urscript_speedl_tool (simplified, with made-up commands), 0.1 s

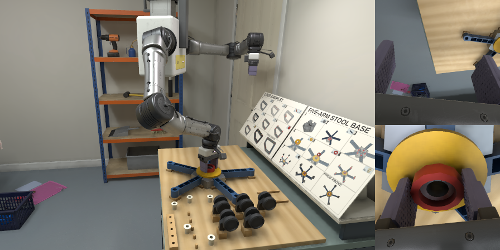R 104 499 974, 0 100 0, -78 0 -63, 55. L 362 94 1327, 0 100 0, -20 0 -98, 94. Base. Camera 1406, 0 29 96, 100 -1 0

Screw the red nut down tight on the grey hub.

right: speedl(in_tool([0.000, 0.000, 0.000, 0.00, 0.00, 0.88]), a=5)
right: rq_move(132)
left: speedl(in_tool([0.000, 0.000, 0.000, 0.00, 0.00, 0.00]), a=5)
left: rq_move(0)
set_base([0.000, 0.000, 0.00])
